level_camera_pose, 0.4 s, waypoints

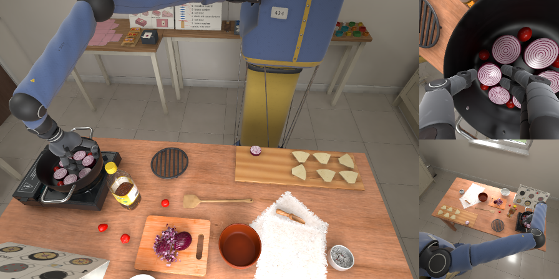R -538 830 592, 17 98 11, -83 21 -52, 48, tips 0 -36 177, 15 34 178, -15 34 178. Base. Camera 970, -2 77 64, 100 3 0
R365707398517598511417521448048t500500500i500500500m500500500 B500500500

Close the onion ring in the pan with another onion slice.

R366701398518598511417521448055t500497500i500504500m500503500
